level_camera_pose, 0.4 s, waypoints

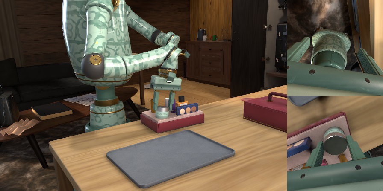R 58 308 1049, -17 98 -6, -93 -18 -32, 51. L 134 280 1421, 0 100 0, 2 0 -100, 110. Base. Camera 394, -1 24 97, 100 5 0
R514577512483598494407482468051 L533570605500600500502500400110 B500500500

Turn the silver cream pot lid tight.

R514578511492600504405493468041
